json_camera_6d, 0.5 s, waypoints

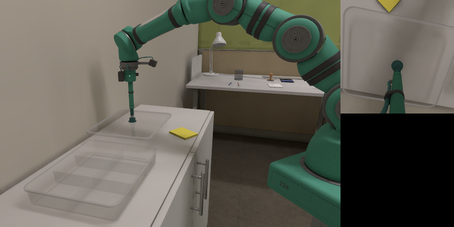R -151 31 991, 1 95 30, 8 30 -95, 0. Camera 389, 0 -95 -31
{"arm": {"position": [-0.151, 0.031, 0.991], "rotation": [0.997, -0.029, 0.074, 0.079, 0.300, -0.951], "gripper": 0.000}}

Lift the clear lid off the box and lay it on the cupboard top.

{"arm": {"position": [-0.150, 0.071, 1.010], "rotation": [0.997, -0.023, 0.078, 0.081, 0.307, -0.948], "gripper": 0.000}}
